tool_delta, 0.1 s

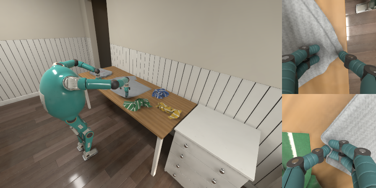R -145 824 1268, 1 100 0, 0 0 100, 0, tips 0 -6 142, 12 7 144, -12 6 144. L -574 845 1545, 1 100 0, -83 1 -55, 36, tips 0 27 146, 12 -26 147, -12 -26 147. Base. Camera 1666, 2 52 85, 100 -5 0

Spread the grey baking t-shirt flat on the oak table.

R500500500t500523485i500481490m500483491 L500500502500500500501t500500500i500500500m500500500 B500500500
